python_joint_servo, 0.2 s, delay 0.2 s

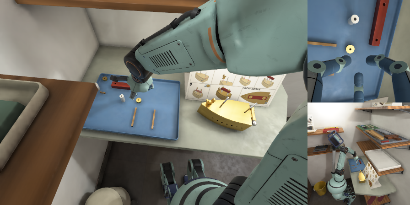R joints -31 5 117 -20 29 79, 408 229 123, 34 12 -93, 80 -56 22, 31, tips 0 -24 146, 20 12 147, -21 12 147. Torso joints 162. Base. Head -7 59. Camera 48 202 597, 51 -6 -86, -11 -99 0
arm.servo_j([-0.549, 0.086, 2.050, -0.351, 0.503, 1.380])
arm.gripper.move(0.031)
arm.move_thumb(0.000, -0.024, 0.146)
arm.move_index(0.020, 0.012, 0.147)
arm.move_middle(-0.021, 0.012, 0.147)
torso.move(0.162)
base.move(0.000, 0.000, 0.000)
head.move(-0.114, 1.029)

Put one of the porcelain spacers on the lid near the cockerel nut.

arm.servo_j([-0.628, 0.419, 1.592, -0.165, 0.911, 1.285])
arm.gripper.move(0.032)
arm.move_middle(-0.020, 0.012, 0.147)
